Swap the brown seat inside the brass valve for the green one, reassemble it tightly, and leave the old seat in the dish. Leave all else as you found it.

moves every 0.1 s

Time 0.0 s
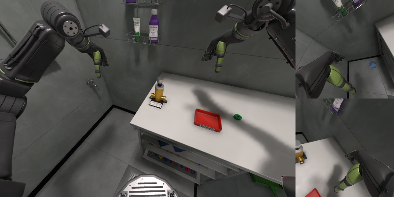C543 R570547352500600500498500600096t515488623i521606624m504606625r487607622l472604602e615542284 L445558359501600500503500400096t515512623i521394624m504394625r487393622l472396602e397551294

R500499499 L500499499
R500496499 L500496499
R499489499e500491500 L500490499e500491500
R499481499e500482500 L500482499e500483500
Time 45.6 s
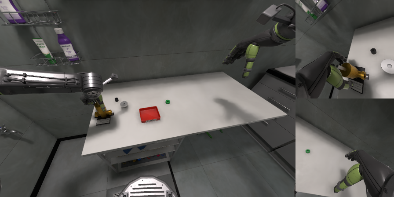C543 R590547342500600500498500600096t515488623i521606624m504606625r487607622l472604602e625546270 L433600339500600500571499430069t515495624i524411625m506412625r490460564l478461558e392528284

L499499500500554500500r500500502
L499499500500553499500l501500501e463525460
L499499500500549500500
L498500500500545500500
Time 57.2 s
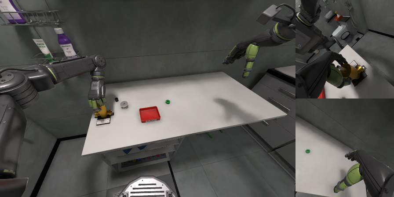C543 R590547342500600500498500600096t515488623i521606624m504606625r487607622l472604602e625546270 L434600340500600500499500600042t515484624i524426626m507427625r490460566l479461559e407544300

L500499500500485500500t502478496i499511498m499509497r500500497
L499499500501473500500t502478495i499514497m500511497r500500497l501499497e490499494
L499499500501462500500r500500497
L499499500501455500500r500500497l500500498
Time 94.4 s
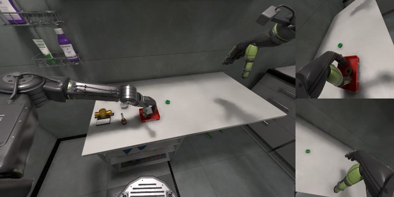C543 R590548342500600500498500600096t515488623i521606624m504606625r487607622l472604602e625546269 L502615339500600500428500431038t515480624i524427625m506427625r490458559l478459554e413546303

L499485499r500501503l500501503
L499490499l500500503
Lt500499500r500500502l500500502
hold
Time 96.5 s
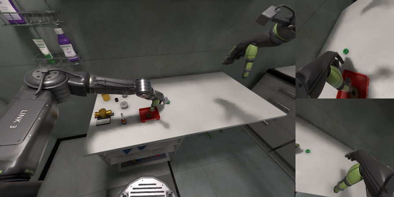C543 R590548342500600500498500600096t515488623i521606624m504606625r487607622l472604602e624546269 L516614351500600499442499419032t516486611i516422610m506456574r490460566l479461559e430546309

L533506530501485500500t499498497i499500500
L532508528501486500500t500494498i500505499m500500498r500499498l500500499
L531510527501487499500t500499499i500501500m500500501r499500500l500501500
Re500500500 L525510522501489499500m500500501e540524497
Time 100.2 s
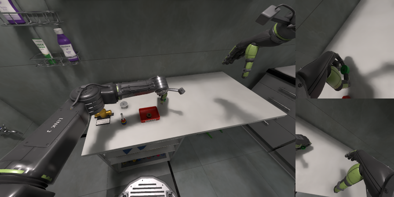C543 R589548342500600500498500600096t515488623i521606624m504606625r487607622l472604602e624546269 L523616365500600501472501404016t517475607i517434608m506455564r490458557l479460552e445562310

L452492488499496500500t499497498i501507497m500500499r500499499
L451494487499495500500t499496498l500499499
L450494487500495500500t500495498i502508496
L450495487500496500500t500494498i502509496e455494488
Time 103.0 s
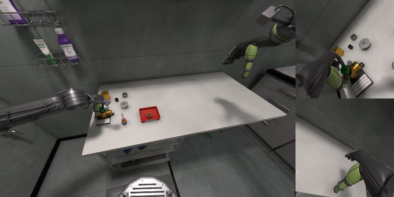C543 R590548342500600500498500600096t515488623i521606624m504606625r487607622l472604602e625546270 L433611341490599505501505400015t517475607i517434608m506455563r490458557l478458552e375558270

L500504498
L500504498
L500504499e499497500
L499503499e500498500
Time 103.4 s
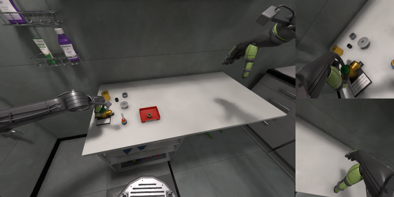C543 R590548342500600500498500600096t515488623i521606624m504606625r487607622l472604602e625546270 L433613341490599505501505400015t517475606i517434608m506455563r490458557l478458552e376558270

L500504499t500498499i501506498m500500501
L500505499t500497499i501507497
Lt500496499i501508497m500500499r500499499
L500504499500500500500l501500499
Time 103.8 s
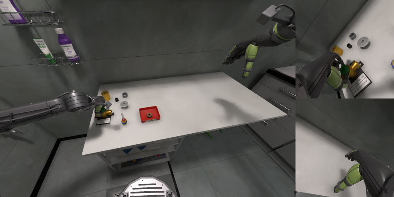C543 R590547342500600500498500600096t515488623i521606624m504606625r487607622l472604602e625546270 L433613341490599505501505400015t517475606i517434608m506455564r490457557l478458552e376558270

Lt500495498i502510496
Lt500494498
L499503499t500496499i501508497
L500501499500498500500t500499499i500503499
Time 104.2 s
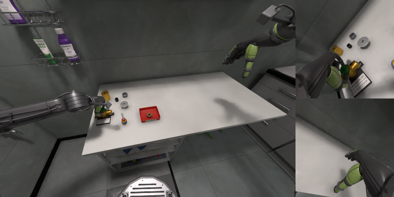C543 R590547342500600500498500600096t515488623i521606624m504606625r487607622l472604602e625546270 L433613341490599505502505400015t517475606i517434608m506455563r490457556l479458551e376558270

L500499499500496500500t500501500i500499500
L500498499500497500500t500504500i500497500
L500497500500498500500t499506501i499495500
L500492500t499506500i499493499m500501505r500502504l500501501
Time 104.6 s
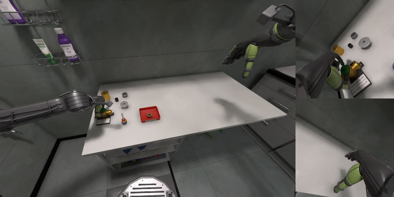C543 R590547342500600500498500600096t515488623i521606624m504606625r487607622l472604602e625546270 L433613341490599505506505400022t516480607i517429608m506455563r490457556l478458551e376558271

L499486499t500502500i499495500m500502507r500501503l500502505
L499481498499501498500i500498500m500502507r500502507
L500479498498502495500m500500506r500500504l500501503
L500486499497503493500t500499500i500501500m500499504r500500504l501501503
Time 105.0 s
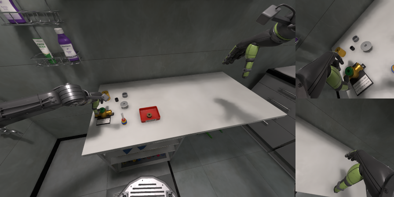C543 R590547342500600500498500600096t515488623i521606624m504606625r487607622l472604602e625546270 L433605340494600503504503400024t516481606i516426608m506457572r490459563l478461556e375555269

L500493499497503493500m500499503r500500502l501501503
L500497499498502496500r500500502
hold
Lr500501501l500500501
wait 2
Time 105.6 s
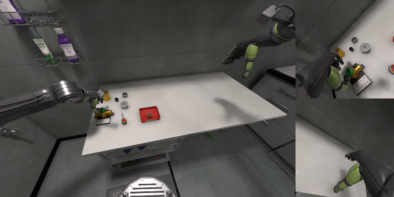C543 R590547342500600500498500600096t515488623i521606624m504606625r487607622l472604602e625546270 L434604340500600500502500400023t516480606i516427608m506457574r490460565l479462559e374555267

Lt501502504i500497506m500500505
Lt502510513i501487515m499495523
Lt501521517i503476516m498472544r500500501
Lt499528512i505474509m498448543
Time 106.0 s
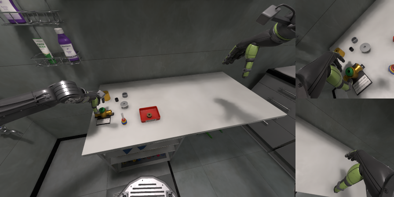C543 R590547342500600500498500600096t515488623i521606624m504606625r487607622l472604602e625546270 L434604340500600500502500400043t518490619i517412623m505451599r490460566l479462559e374555267

Lt499522504i505486503m498449526
Lt498512499i505494499m503463507
Li503497499m502482500
hold
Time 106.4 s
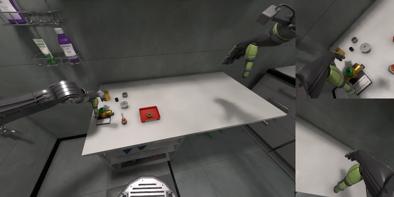C543 R590547342500600500498500600096t515488623i521606624m504606625r487607622l472604602e625546270 L434604340500600500502500400096t516512623i524395624m506395625r490460566l479462559e374555267

hold
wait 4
Lt500498501i500502501m501502501
Lt500484501i500516501m501513500
Lt500489501
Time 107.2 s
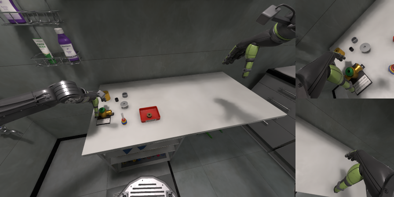C543 R590547342500600500498500600096t515488623i521606624m504606625r487607622l472604602e625546270 L434604340499600500502500400087t515505624i524404626m507401625r490460566l479462559e374555267

Lt500488501i500512500m500511500
Lt500494500i500511500m500512500
Li500512500m500512500
Lt500498498i500511500m500512500
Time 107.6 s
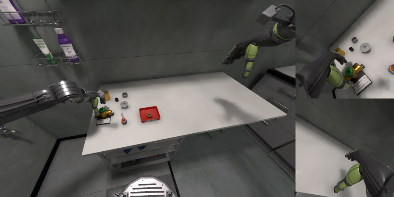C543 R590547342500600500498500600096t515488623i521606624m504606625r487607622l472604602e625546270 L434604340500600500502500400065t515496625i524417626m507414625r490460566l479462559e374555267

Lt500491499i500512500m500512500
Lt500488500i500512500m500512500
Lt500488500i500512500m500512500
Lt500489500i500513500m500512500
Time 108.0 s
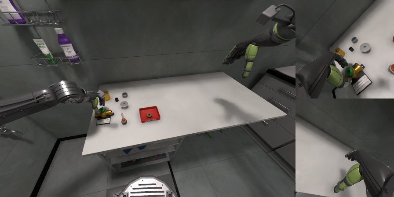C543 R590547342500600500498500600096t515488623i521606624m504606625r487607622l472604602e625546270 L434604340499600500502500400036t515484624i524434626m507431625r490460566l479462559e374555267

Lt500489500i500509500m500512500
Lt500489500i500506500m500507500
Lt500489500i500503500m500505500
Lt500489500m500503500
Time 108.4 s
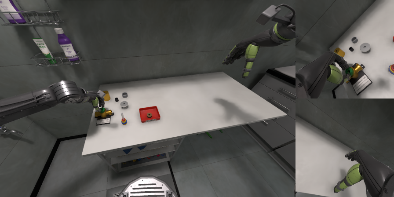C543 R590547342500600500498500600096t515488623i521606624m504606625r487607622l472604602e625546270 L434604340499600500502500400014t515470624i524442626m507441625r490460566l479462559e374555267

Lt500496499i499504499m499504499r500500499l500499500
Lt501484494i498510496m499510496r500500497l500499498
Lt500496499i500502499m500502499r499500500l500499500
Lt501488496i499504498m500504498r500500499l500500499
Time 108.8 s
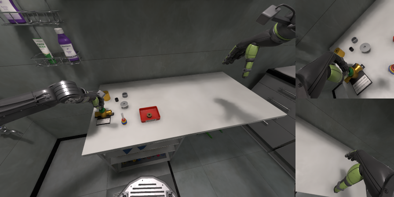C543 R590547342500600500498500600096t515488623i521606624m504606625r487607622l472604602e625546270 L434604340499600500502500400000t516459621i522448624m506448623r490460564l479461558e374555267

Lt502483493i499507497m500506496r500500497l500500498
Lt499506503i501496502m500496502r500500501l500500501
Lt500506502i501497501m500496502r500500501l501500501
Lt499508503i501496501m500495503r500500503l501500502
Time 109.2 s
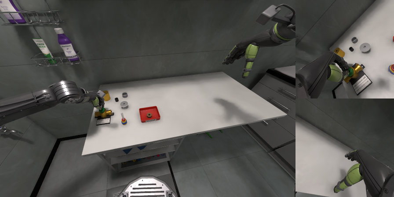C543 R590547342500600500498500600096t515488623i521606624m504606625r487607622l472604602e625546270 L434604340499600500502500400000t515460623i523445625m506445624r490460565l479461558e374555267

L500500498t500503501
Ll500500501
Lm500499500
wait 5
L499501498
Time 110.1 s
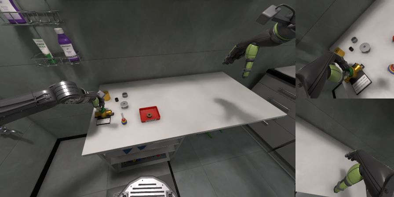C543 R590547342500600500498500600096t515488623i521606624m504606625r487607622l472604602e625546270 L434605340499600500502500400006t515464624i524443625m506443625r490460566l479461560e374555267

L500504498
L500506499
L500506499
L500507500496500499500
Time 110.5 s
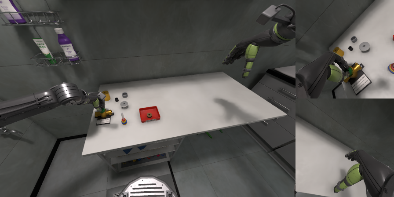C543 R590547342500600500498500600096t515488623i521606624m504606625r487607622l472604602e625546270 L434606340499600501502501400006t515464624i524444625m506443625r490460566l479461560e374556267

L499509501490500499500
L499510500494501497500t500499500i500499501
L498509497503500492500m500499501
L498508494509500495500i500496502
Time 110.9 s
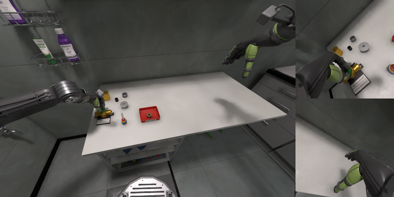C543 R590548342500600500498500600096t515488623i521606624m504606625r487607622l472604602e624546270 L433607341506600498501497400006t514466625i523446624m506445624r490460566l479461560e373556266

L500508493512500504500t501496500
L502508496505500511500i501495502m500497502e504498509
L503507500494499513500t501497500e511494524
L501508503488499506500
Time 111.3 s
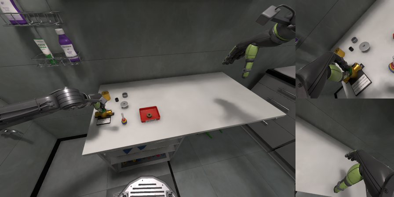C543 R590547342500600500498500600096t515488623i521606624m504606625r487607622l472604602e625546270 L434607340494600505501505400006t515464625i523444625m506442626r490460566l479461560e375556269

L498510503486500496500i501496501m500501500
L496511500492500489500
L495511496502500487500t501496498i501493502m500501500
L497511494509500494500i502492502
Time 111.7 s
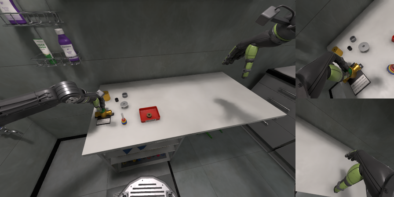C543 R590548342500600500498500600096t515488623i521606624m504606625r487607622l472604602e625546270 L433607341506600498501498400006t515465625i523445625m506444624r490460566l479461560e373556266

L500511494511499505500t501495498m501499501
L502511497504499511500i501493501
L503510501494500512500m500499501
L501510503487500506500
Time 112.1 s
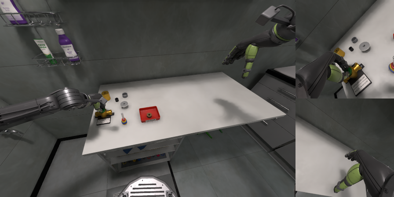C543 R590548342500600500498500600096t515488623i521606624m504606625r487607622l472604602e625546271 L434608340496600507501507400006t515464624i524442625m507443625r490460566l479461560e374557269

L498511503485499496500t501496499i501495502
L496511500492499493500i500497501m500501499
L497511497502500496500t501491497i500499500m500502499r500500498l500500498
L498510496505500499500t501491498r500500497
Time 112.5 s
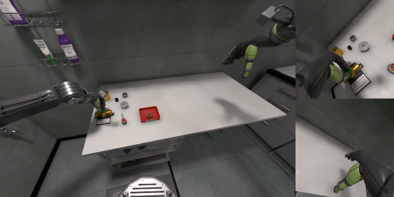C543 R590548342500600500498500600096t515488623i521606624m504606625r487607622l472604602e625546270 L434608341500600498502498400006t514465624i523444624m506444624r490460566l479461559e374557269

Lm500502500l500500497
L499510498500500500500t502490498i500501501r500500497
Lt502489496i500502500m500503499r500500497l501499498
Lt502488496m500504499r500500497l501499498
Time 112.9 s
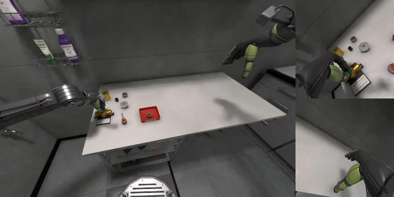C543 R590548342500600500498500600096t515488623i521606624m504606625r487607622l472604602e625546270 L434608341500600502501502400006t514465625i523443624m506445624r490460562l479460556e374557267

Lt502487496r500500497l500499498
L499502498t502489497m499503499r500500497l500500498
L499490498r500499497l500500498
L499485500l500499498
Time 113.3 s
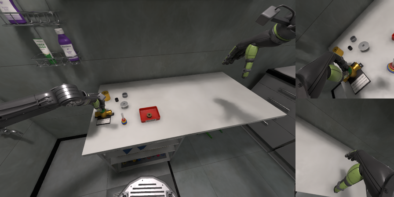C543 R590548342500600500498500600096t515488623i521606624m504606625r487607622l472604602e625546270 L434607340500600500501500400001t515462624i523445624m506446624r490460559l479460554e374556267

L499489500t500505502i501498502m500496502r500500505l500501504
Lt499507502
hold
L500499499t500503500m501498500r500500502l500500502
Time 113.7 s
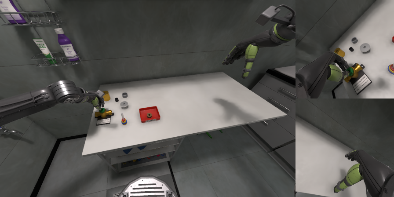C543 R590548342500600500498500600096t515488623i521606624m504606625r487607622l472604602e625546270 L434604340500600500501500400004t515463624i524443626m506443625r490460563l478461557e374556267

L502499503t500513500i500488500m500487500r500500502l500500502
L505499508t500525500i500477500m500475500
L509499516t500532500i500470500m500469500r500500502e509497518
L514499525t500523500i500477500m500478500l501500501e515497526
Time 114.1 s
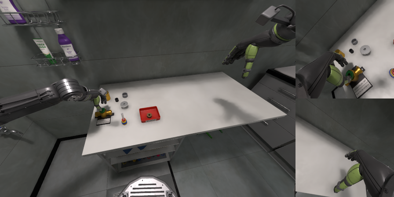C543 R590548342500600500498500600096t515488623i521606624m504606625r487607622l472604602e625546270 L436604344500600500501500400049t515485625i524421626m506420626r491460565l478461559e376555271

L518500533e520499532
L520503536e524502533
L521505537e527502533
L521508537e528502531
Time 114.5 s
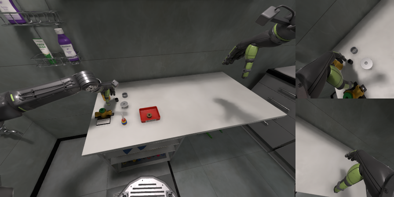C543 R590548342500600500498500600096t515488623i521606624m504606625r487607622l472604602e625546269 L443605357500600500501500400073t515497625i524409626m506409625r491460566l479461560e386555285

L520509538
L520509538501500501500
L519510535
L517512531
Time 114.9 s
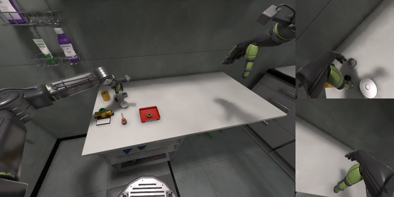C543 R590548342500600500498500600096t515488623i521606624m504606625r487607622l472604602e625546269 L453610376499600499501499400073t515497625i524409626m506409625r491460566l479461560e400557297

L513511524
L508508516
L503505507
L500502502
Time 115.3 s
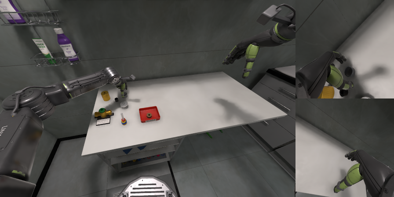C543 R590548342500600500498500600096t515488623i521606624m504606625r487607622l472604602e625546269 L457614384499600499501499400073t515497625i524409626m506409625r491460566l479461560e408560301

hold
hold
Lt500499500i500499500m500501500
L499504499t500488500i500510500m500512500
L498509499
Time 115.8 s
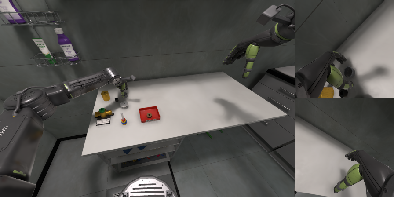C543 R590548342500600500498500600096t515488623i521606624m504606625r487607622l472604602e625546269 L458614384500600500501500400072t515497625i524409626m506410625r491460566l479461560e408561301

L498511498t500489500m500512500
L498511498t500490500i500510500m500512500
Lt500491500i500512500m500512500
L499501499t500491500i500513500m500511500
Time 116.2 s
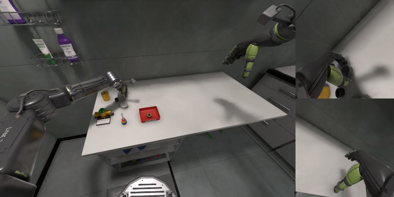C543 R590548342500600500498500600096t515488623i521606624m504606625r487607622l472604602e625546269 L457619384499600500501500400038t515480625i524425626m506429626r491460566l479461560e408563301

Lt500491500m500505500
L499499499t500499499i499502499m500502499
Lt501494498i499503498m500503498r500500499l500500499
Lt501491498i499504499m500505498r500500497l500500497
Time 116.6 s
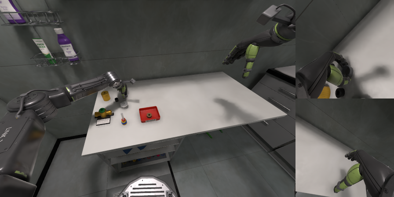C543 R590548342500600500498500600096t515488623i521606624m504606625r487607622l472604602e625546269 L457619384499600500501500400034t515480625i524430625m506431626r491460566l479461559e408563301

L499495499m500504498
L498489497m500504499r500500497l501500497
L494482492i499505499r500500497l501500498e491488496
L489478484l500500498
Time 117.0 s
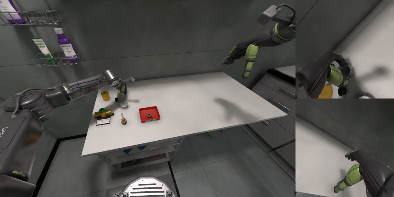C543 R590548342500600500498500600096t515488623i521606624m504606625r487607622l472604602e625546269 L457616383500600500501500400033t515479624i524430626m506431625r491460562l479461556e406560300

L482479473r499500497l500500498
L477481465
L474483461t500489498m500505498r500499497l500499498
L473484459t501488498i500506499m500506498l500499498
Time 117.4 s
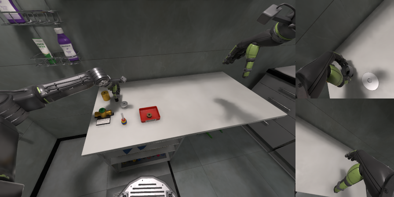C543 R590547342500600500498500600096t515488623i521606624m504606625r487607622l472604602e625546269 L447607369499600501502501400033t515479624i524431626m506431625r490460559l479460554e392556291

L473485458r500499498
L473487459r499499498l500499498e470493464
L474492460e473495464
L476497463r500499499l500499499e477499465
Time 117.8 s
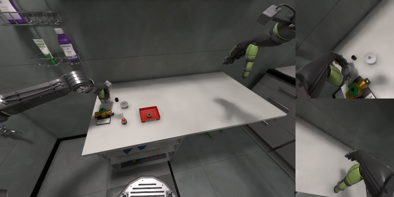C543 R590548342500600500498500600096t515488623i521606624m504606625r487607622l472604602e625546270 L436602351499600501502501400033t515479624i524431626m506432625r490459556l478459551e379554275

L482500472e484501473
L489502482e490499481
L495501492t501490498i499505499m500505499r500498499e496501493
Lt501491499i499504499m500504499r499499500e499501498
